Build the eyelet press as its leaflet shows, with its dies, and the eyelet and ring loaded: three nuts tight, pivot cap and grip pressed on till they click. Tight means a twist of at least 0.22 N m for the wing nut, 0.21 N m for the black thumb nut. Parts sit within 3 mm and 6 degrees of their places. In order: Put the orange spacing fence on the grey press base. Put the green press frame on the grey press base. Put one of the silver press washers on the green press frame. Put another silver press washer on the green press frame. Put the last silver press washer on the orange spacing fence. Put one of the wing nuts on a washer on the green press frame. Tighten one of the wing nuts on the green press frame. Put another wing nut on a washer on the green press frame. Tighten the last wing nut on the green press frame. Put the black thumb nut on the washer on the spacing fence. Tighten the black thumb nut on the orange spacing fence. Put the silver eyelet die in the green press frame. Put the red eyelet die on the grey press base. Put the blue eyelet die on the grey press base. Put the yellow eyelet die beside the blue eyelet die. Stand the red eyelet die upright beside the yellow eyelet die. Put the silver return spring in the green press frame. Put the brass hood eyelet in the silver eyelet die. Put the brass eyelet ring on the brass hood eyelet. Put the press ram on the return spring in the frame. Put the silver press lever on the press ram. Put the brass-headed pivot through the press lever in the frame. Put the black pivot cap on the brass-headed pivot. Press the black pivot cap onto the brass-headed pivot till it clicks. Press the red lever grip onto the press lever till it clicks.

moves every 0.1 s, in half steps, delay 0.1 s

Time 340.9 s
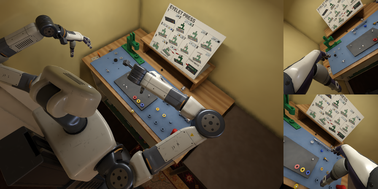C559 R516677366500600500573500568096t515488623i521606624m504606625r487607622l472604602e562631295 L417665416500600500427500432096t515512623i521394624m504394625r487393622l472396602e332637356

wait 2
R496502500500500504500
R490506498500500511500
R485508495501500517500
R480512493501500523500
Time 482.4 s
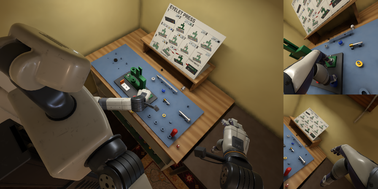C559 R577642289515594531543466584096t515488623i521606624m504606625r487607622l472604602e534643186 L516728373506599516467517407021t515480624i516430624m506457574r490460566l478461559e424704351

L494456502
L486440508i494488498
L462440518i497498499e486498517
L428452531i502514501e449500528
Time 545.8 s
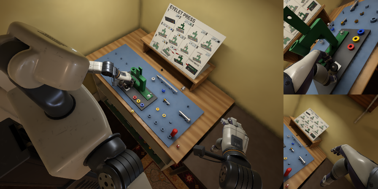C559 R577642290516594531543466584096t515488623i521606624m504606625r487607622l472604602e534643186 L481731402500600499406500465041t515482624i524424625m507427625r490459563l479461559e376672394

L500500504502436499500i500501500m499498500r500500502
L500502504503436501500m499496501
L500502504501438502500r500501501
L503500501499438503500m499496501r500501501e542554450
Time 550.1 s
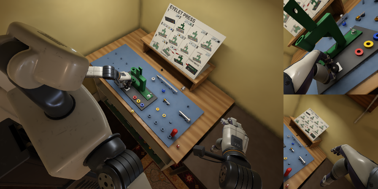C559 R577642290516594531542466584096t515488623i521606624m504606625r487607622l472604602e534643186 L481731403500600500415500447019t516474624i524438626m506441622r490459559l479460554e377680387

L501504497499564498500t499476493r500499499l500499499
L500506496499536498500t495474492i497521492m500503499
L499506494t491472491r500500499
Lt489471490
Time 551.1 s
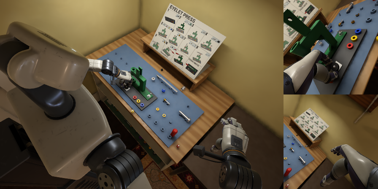C559 R577642290516594531542466584096t515488623i521606624m504606625r487607622l472604602e534643186 L481731403500600500403500478019t524475624i521436627m506445621r490458558l478459553e376669396

Lt496511500i501487499m500486503r500501503l501501502
Lt493510500i502487498m500486503r500501505l501501504
Lt491506500i503489498m501489503l500500503
Lt495498500i503494498m501494501r500501504l500500503
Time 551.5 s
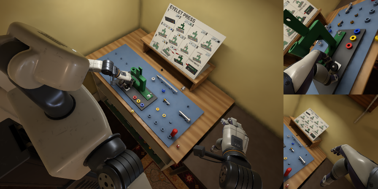C559 R577642289516594531543466584096t515488623i521606624m504606625r487607622l472604602e534643186 L481731402500600500402500478036t522482625i522428626m506435623r490459560l478460554e376669396

Lt498495500i501502500r500500502
L500500500500496500500i500505501r500500502
L500500500500478500500t500495500m500499501l500500501
L502500499500456500500
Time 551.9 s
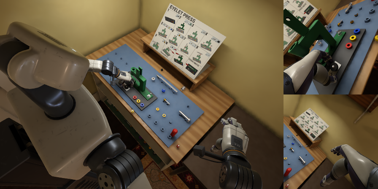C559 R577642290516594531543466584096t515488623i521606624m504606625r487607622l472604602e534643186 L481731402500600500402500478045t515484625i524422625m507426625r490460565l478460558e376669396

L501500497500442500500l501501501
L499500503500436500500t500499500
L498500505500436500500
L499502507501438502500m498497500
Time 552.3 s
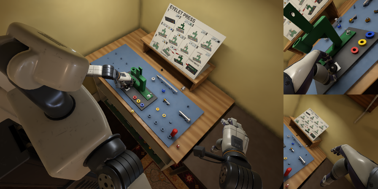C559 R577642289516594531542465584096t515488623i521606624m504606625r487607622l472604602e534643186 L481731401500600500415500447038t515480625i524426625m507428625r490459566l479461559e377678388

L502502504501438502500
L500502500501438502500m499497500e544552451
L500500496500438500500m501500500
L501500497501442502500
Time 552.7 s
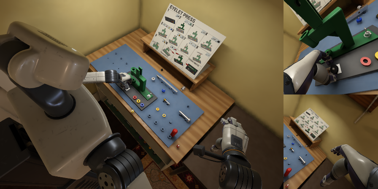C559 R577642290516594531543466584096t515488623i521606624m504606625r487607622l472604602e534643186 L481731402501600500440500420040t515480625i524426625m506425625r490459566l479461559e383689377

L501502497501460502500
Lr500501500
hold
hold
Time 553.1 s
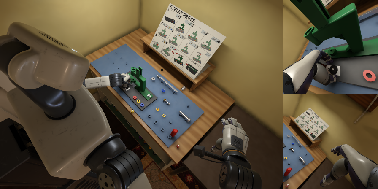C559 R577642290516594531543466584096t515488623i521606624m504606625r487607622l472604602e534643186 L481731402500600500470500405041t514481625i524426625m507426625r490460566l479461559e390695370

Li500505500m500505500
L501500502
Li500506500m499500500
Li500506500
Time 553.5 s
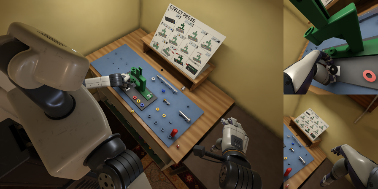C559 R577642290516594531542466584096t515488623i521606624m504606625r487607622l472604602e534643186 L481731402500600500470500405038t514481625i524430625m507428626r490460566l479461559e390695371

Li500506500
Li500506500
Li500506500
Li500506500
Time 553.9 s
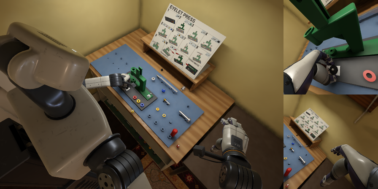C559 R577642290516594531543466584096t515488623i521606624m504606625r487607622l472604602e534643186 L481731402500600500470500405035t514481625i524437626m506426625r490460566l479461559e390695371

Lt501497500i500501500
Lt501490498i499503498m500504499r500499499
Lr500499498l500500499
Lt501489498i499505498m500505499l500500498
L500502500500502500500r500500498
L500502500500514500500t502489498r500500498l500500498
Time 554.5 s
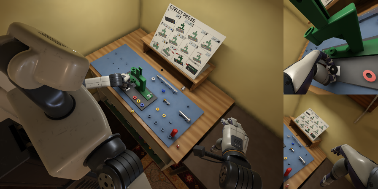C559 R577642289516594531543466584096t515488623i521606624m504606625r487607622l472604602e534643186 L481731402500600500469500405031t514480624i524440625m506428625r490459564l479461558e390695371

L500502500500528500500t502487498i499504499m500504499
L499502503498536501500t502486498i499505499m500504499r500499498l500499499
L499502503497538499500t501486497i499506498l500499499
L501502502497538499500t500485497i499508498m500503499
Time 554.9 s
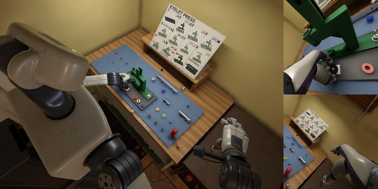C559 R577642289516594531542466584096t515488623i521606624m504606625r487607622l472604602e534643186 L481731402500600501455500410028t515478624i524439625m506431624r490459562l479460556e386692374

L501502502500540500500t499484496i499510497m500503499r500500499
L501502502500540500500t499484496m500504499l500500499e474462541
L503502501500536500500t500483496i498511497m500504499r500500499
L502502499498524501500t502484496i498513496m500504499
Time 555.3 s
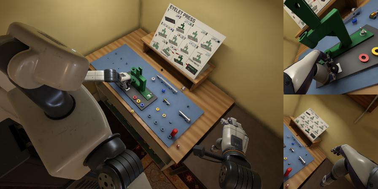C559 R577642290516594531542466584096t515488623i521606624m504606625r487607622l472604602e534643186 L480731402500600500434500425023t514475624i524439625m506434623r490459561l478460555e380686381

Lt502483496i498514496r500499499
Lt503483496i498515495m500503499l501500499
L503502497499500498500t503483496i497516495m500503500r500500499
Lt503482495i497517494
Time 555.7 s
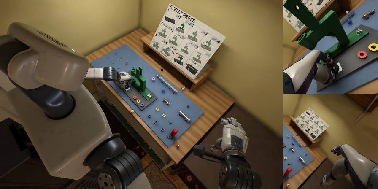C559 R577642290516594531542466584096t515488623i521606624m504606625r487607622l472604602e534643186 L480731403499600500426500433018t513472623i524439626m506439622r490458560l479460554e379683384

Lt504481495m500502500r499500499
L503504497500516500500t504477493i497520493m500504499l500499499
L503504497500544500500
L503504497500568500500t504475492i496522492m500504499r500499499
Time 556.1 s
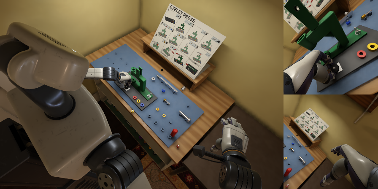C559 R577642290516594531542466584096t515488623i521606624m504606625r487607622l472604602e534643186 L480731403500600500424500435017t513472624i524439626m506442622r490458559l479459554e378682385

L503506497498576501500t502473491i496523491m500503499r500499499l500500499
L503506497497562499500t499471490i497524490
L501506497497534499500t496469489i499525490m500502499r500500499
L500506496499514498500t492468488i499526490r500500499
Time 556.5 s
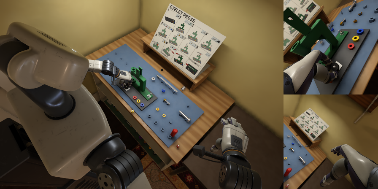C559 R577642290516594531542466584096t515488623i521606624m504606625r487607622l472604602e534643186 L481731403499600500403499476018t523474625i520438627m506446621r490457558l478459552e376670396

Lt490467487m500502499l500500499
Lt488465486i496525490r500499499
hold
Lt494472491i497519493
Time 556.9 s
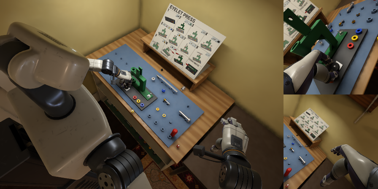C559 R577642290516594531542466584096t515488623i521606624m504606625r487607622l472604602e534643186 L481731403500600500403500477017t523474625i521437627m506448620r490457557l478459552e376669397

Lt499492498i505509498r500501500
Lt504503500i505500500m500498500
Lt502505500i503498500m500496501
Lt501506500i502495500m500494501
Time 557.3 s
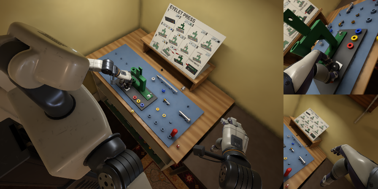C559 R577642290516594531542466584096t515488623i521606624m504606625r487607622l472604602e534643186 L481731403500600500403500478018t525475625i523436628m506448620r490458557l478459551e376669397

Lt496512500i501484498m500485504r500502503l500500503
Lt492511500i500486497m500484504r500502506l500501503
Lt491503500i500488497m500487504r500501506l501502504
Lt494496500i500497498m500493502r500500504l501501504
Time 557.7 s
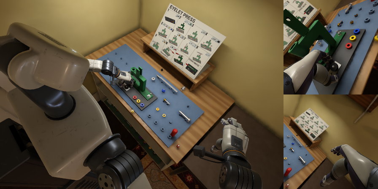C559 R577642289516594531543466584096t515488623i521606624m504606625r487607622l472604602e534643186 L481731402500600500402500479045t520486625i524421625m506432624r490460561l478460554e376669397

Li500504500m500496501r500499503l501501504
L500500500500496500500t499496500i500506501r500500502l501500503
L500500500500476500500t499492499i499502501m500503499
L502500499500456500500t500490498i499500500m500505499r500500499l500500499
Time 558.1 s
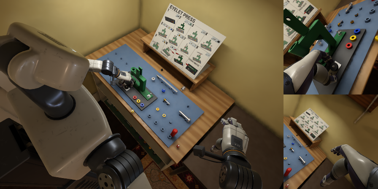C559 R577642290516594531542466584096t515488623i521606624m504606625r487607622l472604602e534643186 L481731402500600500403500477043t516483625i524424625m506426625r490459565l479461559e376669396

L499500498500442500500t500491499i499500500r500500498
L501500502500438500500t500502500i500502500m500496501r500500501l500500501
L501502502500436500500m500493501
L501502502503438501500t500506501m500492501
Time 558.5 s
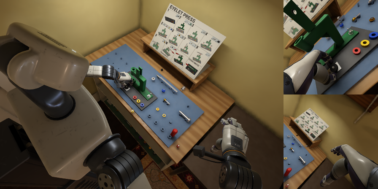C559 R577642289516594531542465584096t515488623i521606624m504606625r487607622l472604602e534643186 L481731402500600499415500447033t515476624i523424625m506432624r490460564l479461558e376678388

L500502500501438502500m500492501
L500500500501438502500t500501500m500494501
L499500498501438502500t500499500m500500501e549548451
L499500498501442502500m500502500
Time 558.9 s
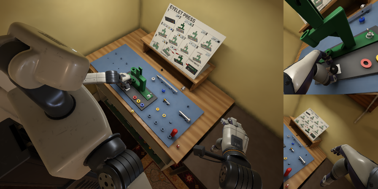C559 R577642290516594531543466584096t515488623i521606624m504606625r487607622l472604602e534643186 L481731402501600499445500417043t515482625i523425625m506423625r490459566l479461559e383689377

L500502500500460500500
Lm500502499
hold
Lm500501500r500501500
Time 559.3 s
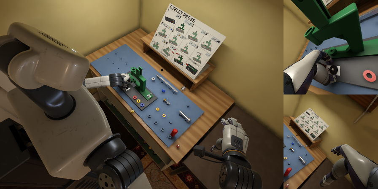C559 R577642290516594531542466584096t515488623i521606624m504606625r487607622l472604602e534643186 L481731402501600500470500405041t515482625i523425625m506425625r490459566l479461559e390695371

hold
Li500504500m500505500
hold
Li500504500m501500500
Li500504500m500499500
Lt500499500i500504500
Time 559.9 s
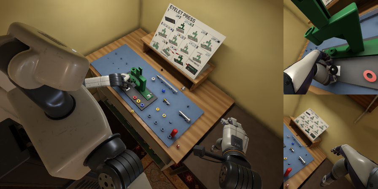C559 R577642290516594531543466584096t515488623i521606624m504606625r487607622l472604602e534643186 L481731402501600500469500405038t515482625i523429625m507427625r490460566l479461559e390695371

Li500504500
Li500504500r500499500
Li500504500
Li500504500
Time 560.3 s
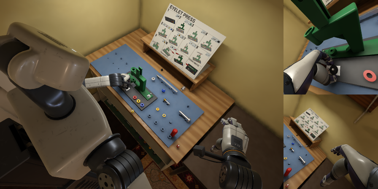C559 R577642290516594531543466584096t515488623i521606624m504606625r487607622l472604602e534643186 L481731402501600500469500405037t515482625i523434625m506426625r490460566l479461559e390695371

Li500504500
Li500504500
Lt501492499i500502499m500504499
Lt501490499i500502499r500500499l500500499
Li500502499m500504499r500500498l500500498
Li500503499r500500497
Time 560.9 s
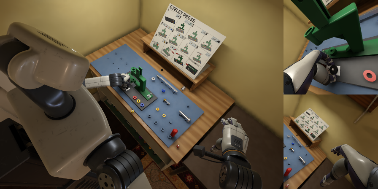C559 R577642289516594531543466584096t515488623i521606624m504606625r487607622l472604602e534643186 L481731402501600500469500405032t515480625i524438625m507428625r490460566l479461559e390695371

hold
L501502502500508500500
L501502502500522500500t501491498m500504499l500500499
L501502502500532500500t501490498r500500499
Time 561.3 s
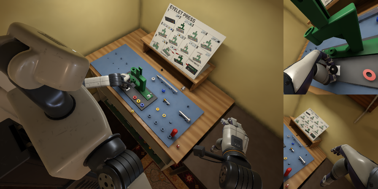C559 R577642289516594531543466584096t515488623i521606624m504606625r487607622l472604602e534643186 L481731402501600500466500406031t515480625i524439625m507429625r490460563l479461558e389695371

L501502502500536500500t501488497i499504499m500504499
L501500502500538500500t501487498i499505499r500499499l501499499
L501500502500540500500t501487498i499506499m500503500r500499499
L501502502500540500500t500486497i499507498m499503499l500499499
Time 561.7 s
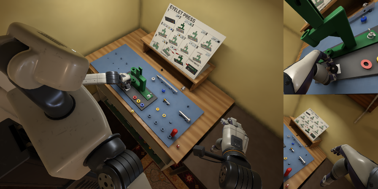C559 R577642290516594531542466584096t515488623i521606624m504606625r487607622l472604602e534643186 L481731402500600500444500417027t516477624i524438625m507432624r490459562l479460556e384690377

L501502502500538500500t499485496i499510497m499504499r500500499l500500499
L501502502500530500500t498484496i499511497m500504499
L502502499497518499500
L502502499t500484496i498513496m500503499r500500499l500500499
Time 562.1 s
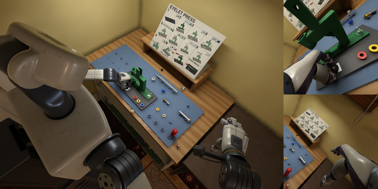C559 R577642290516594531542466584096t515488623i521606624m504606625r487607622l472604602e534643186 L480731402500600501428500431023t516475624i524438625m506436623r490459561l479460555e379684383

Lt501483496i497514496
L502502499500500500500t501481495i497515495m500504499r500499498
L502502499500504500500t501480495
L502502499500528500500t501479494i498516494m500504499l500499499
L502502499500556500500t502477493m500504498e482442555
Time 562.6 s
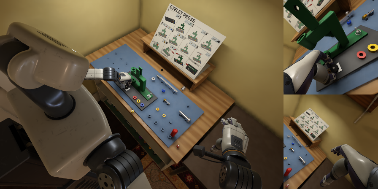C559 R577642290516594531543466584096t515488623i521606624m504606625r487607622l472604602e534643186 L481731402500600500425500433022t515475624i523438626m506438623r490458559l478460554e378683384

L502504499500574500500
L502504499498574501500t501476493i498519493m500504499r499500499
L501504497498550501500t497474492i498521493l501500499
L500504496499522498500t493473491i497522492m500503499
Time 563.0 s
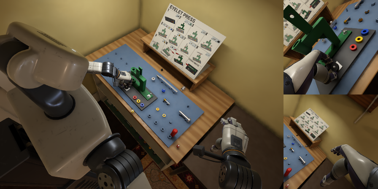C559 R577642290516594531542466584096t515488623i521606624m504606625r487607622l472604602e534643186 L481731403499600500405499469020t522474624i523437626m506442621r490458559l478459554e376671395

Lt489472490r500499499
Lt488471489i497523491m500502499l500500499
hold
Lt495485496i500513496
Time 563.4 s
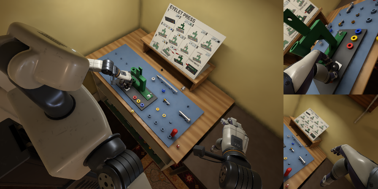C559 R577642290516594531543466584096t515488623i521606624m504606625r487607622l472604602e534643186 L481731403500600500403500477018t523474624i521436627m506445620r490458558l479459553e376669397

Lt499500500i499500500m500499500r500501500l500500501
Lt499502500i499498500m500496501
Lt500504500i499496500m500494501
L500506496500504500500t498510500i499488499m500487503r500500502l501500501
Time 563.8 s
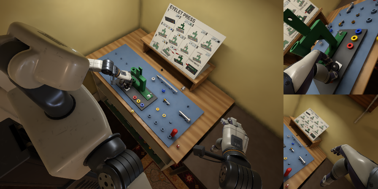C559 R577642290516594531543466584096t515488623i521606624m504606625r487607622l472604602e534643186 L481731403500600500403500477019t524474624i522435627m506446620r490458558l478459553e376668397

Lt494511500i500488498m500487503r500502503l501501504
L500502500t491509500i501489498m500488503r500503504l500501503
Lt494500500i502493498m500493502r500502504l500500503
L500500500500488500500t497496500i502499499m500496501r500500502l500500502
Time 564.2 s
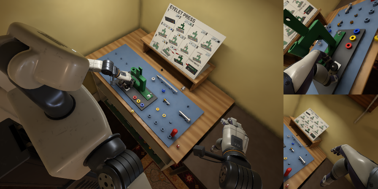C559 R577642290516594531543466584096t515488623i521606624m504606625r487607622l472604602e534643186 L481731402500600500402500479043t518485624i522423625m506431624r490460561l478460556e376668397

L500500500500466500500i501503501m500498501r500500502
L501500497500448500500i500504501r500500502l500500501
L500500500502438499500t500498500i500504501m500499501r500500502l500500501
L498500505503436501500m499498500
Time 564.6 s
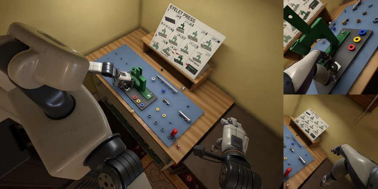C559 R577642289516594531543466584096t515488623i521606624m504606625r487607622l472604602e534643186 L481731402500600499408500461041t515481624i524423625m507427625r490461564l478460558e376673393

L498502505501436502500m499496501r500499501
L500502504500436500500m499495501r500499501l501501501
L502502499500438500500
L502500499501438502500
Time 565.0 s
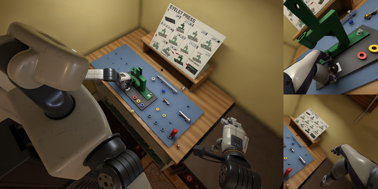C559 R577642290516594531542466584096t515488623i521606624m504606625r487607622l472604602e534643186 L480731402500600500429500430039t515481624i524426625m506427625r490460565l478460559e380685382

L501500497501438502500
L501500497501452502500m500501500
L501502497500474500500
hold
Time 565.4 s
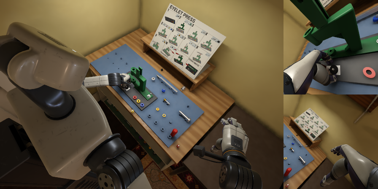C559 R577642289516594531543466584096t515488623i521606624m504606625r487607622l472604602e534643186 L481731402501600500463500407041t515481624i524426625m506424626r490460566l479461559e389694372

hold
Li500505500m500506500
hold
Li500505500m500501499
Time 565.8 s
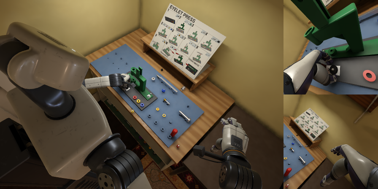C559 R577642290516594531542466584096t515488623i521606624m504606625r487607622l472604602e534643186 L481731402501600500470500405040t515481624i524427625m506426626r490460566l479461559e390695371

Li500505500
Lt500499500i500505500
Li500505500
Li500505500
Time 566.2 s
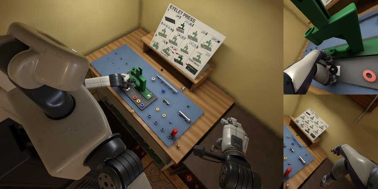C559 R577642290516594531542466584096t515488623i521606624m504606625r487607622l472604602e534643186 L481731402501600500469500405037t515481624i524433625m506427625r490460566l479461559e390695371

Li500505500
Li500505500
Lt501492499i499503499m500503500
Lt501491499r500500499l500500499
Lt501490499i499503499m500504500r500500498l500500498
